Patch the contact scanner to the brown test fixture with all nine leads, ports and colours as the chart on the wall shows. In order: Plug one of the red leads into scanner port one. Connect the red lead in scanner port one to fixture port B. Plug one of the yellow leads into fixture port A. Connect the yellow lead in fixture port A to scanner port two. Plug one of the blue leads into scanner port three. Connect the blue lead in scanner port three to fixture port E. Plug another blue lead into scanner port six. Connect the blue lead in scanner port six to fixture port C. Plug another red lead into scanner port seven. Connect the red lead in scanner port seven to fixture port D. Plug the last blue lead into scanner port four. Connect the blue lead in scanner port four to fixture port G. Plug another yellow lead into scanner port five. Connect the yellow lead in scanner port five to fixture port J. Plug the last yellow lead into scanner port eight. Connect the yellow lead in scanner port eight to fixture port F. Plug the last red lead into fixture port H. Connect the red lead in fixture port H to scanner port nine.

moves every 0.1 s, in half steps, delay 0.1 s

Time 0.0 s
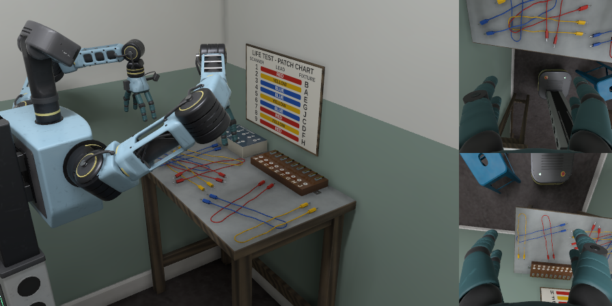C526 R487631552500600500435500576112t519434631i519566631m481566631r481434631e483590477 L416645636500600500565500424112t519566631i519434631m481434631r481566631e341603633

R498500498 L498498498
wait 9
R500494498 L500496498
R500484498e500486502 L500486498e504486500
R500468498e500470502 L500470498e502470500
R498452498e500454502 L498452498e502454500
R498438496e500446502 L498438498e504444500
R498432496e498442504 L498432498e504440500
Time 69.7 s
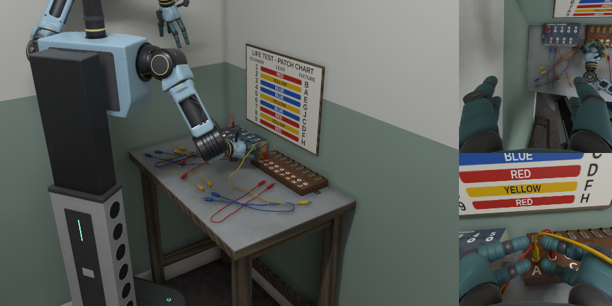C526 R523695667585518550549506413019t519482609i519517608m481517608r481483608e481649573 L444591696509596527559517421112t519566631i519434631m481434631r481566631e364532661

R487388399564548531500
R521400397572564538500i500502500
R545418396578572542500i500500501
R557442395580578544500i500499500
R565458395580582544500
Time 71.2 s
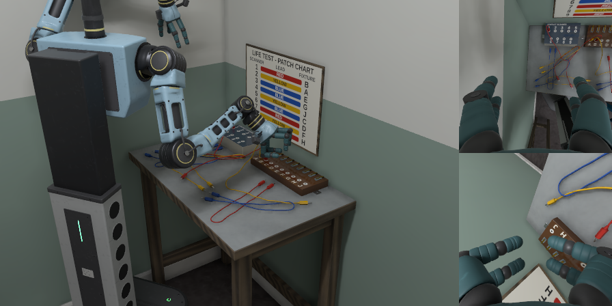C526 R547676607566572478439568541031t519477609i519523609m481523609r481477609e457654567 L444591696509596527559517421112t519566631i519434631m481434631r481566631e365532661

R534580426562588545500
R527590439559586549500e562506581
R516600455555578551500e568498575
R505600472551570551500
R495584486540554542500
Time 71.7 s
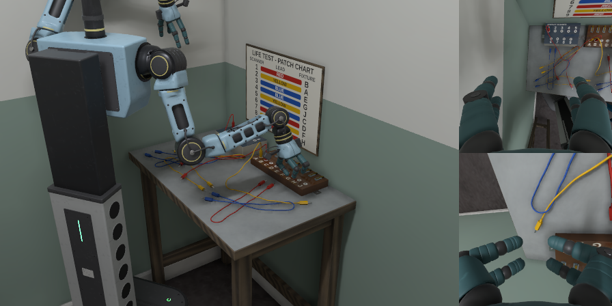C526 R554692592527595486466523591031t519477609i519523609m481523609r481477609e466657583 L444591696509596527559517421112t519566631i519434631m481434631r481566631e365532661

R492558496527536529500
R492532498515520515500
hold
hold
R498500500
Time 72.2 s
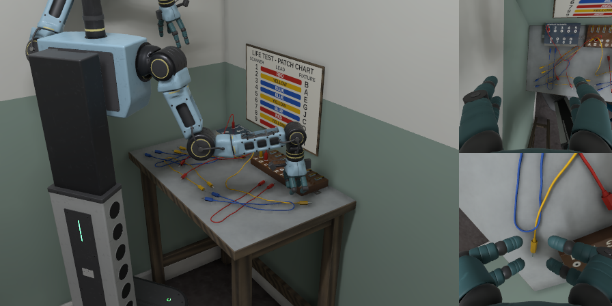C526 R553705591505600501489499599031t519477609i519523609m481523609r481477609e473656588 L444591696509596527559517421112t519566631i519434631m481434631r481566631e364532661

hold
hold
R500524498498502500500t500505500i500495500m500495500r500505500
R500546496498504500500
R500562496498506502500i500495500m500495500r500505500
R502560496t500505500i500495500m500495500r500505500
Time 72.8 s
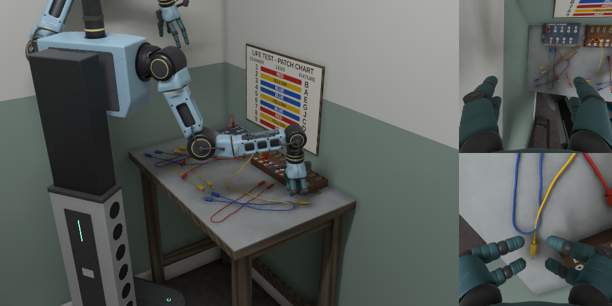C526 R553708591505600501490500599024t519480609i519520609m481520609r481480609e474655588 L444591696509596527559517421112t519566631i519434631m481434631r481566631e365532661

R500546498t500505500i500495500m500495500r500505500
R500532498t500505500i500495500m500495500r500505500
Rt500505500i500495500m500495500r500505500
Rt500505500i500495500m500495500r500505500
Rt500505500i500495500m500495500r500505500
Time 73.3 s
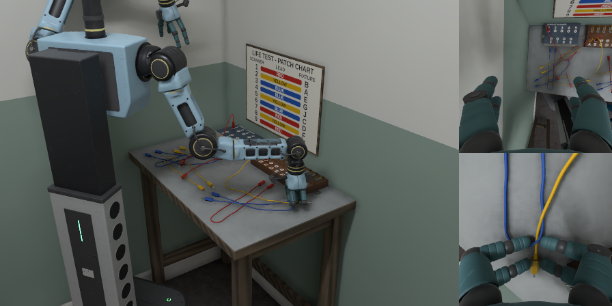C526 R553717591504600500492500600011t519487609i519514609m481513609r481487609e475655589 L444591696509596527559517421112t519566631i519434631m481434631r481566631e365532661

Rt500505500i500495500m500495500r500505500
Rt500505500i500495500m500501500r500499500
Rt500505500i500495500m500501500r500499500
Rt500505500i500495500
Rt500501499i500498498m500499499r500501499
